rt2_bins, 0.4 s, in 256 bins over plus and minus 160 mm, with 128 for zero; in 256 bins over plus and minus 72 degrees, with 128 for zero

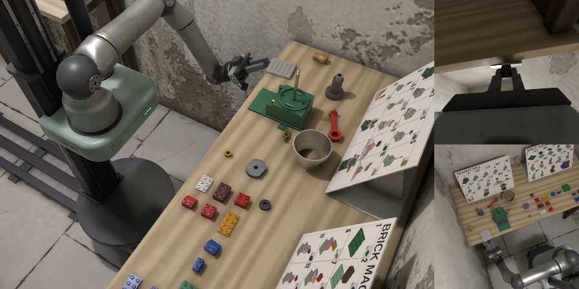R 370 475 785, 82 8 57, -9 100 0, 21. Camera 787 -477 1765, -32 48 -82, 86 51 -3

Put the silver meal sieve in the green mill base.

0 128 126 148 133 128 128 254
